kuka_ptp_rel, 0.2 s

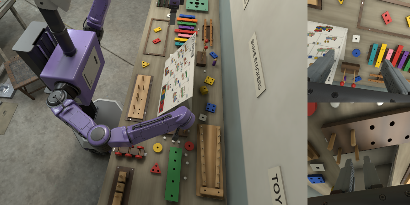R joints 99 37 88 63 -32 -105 -30, 626 -198 83, -1 37 -93, -100 0 1, 22. L joints 159 14 6 65 24 -117 39, 530 321 303, 0 0 -100, 0 100 0, 94. Torso joints 585. Base. Camera 551 -605 950, -6 49 -87, 99 14 1

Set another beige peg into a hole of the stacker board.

R: PTP_REL {A1 -0.65, A2 0.18, A3 -0.78, A4 0.72, A5 -1.08, A6 2.01, A7 -0.33}
L: PTP_REL {A1 0.04, A2 0.12, A3 -0.05, A4 0.06, A5 -0.07, A6 0.06, A7 -0.11}
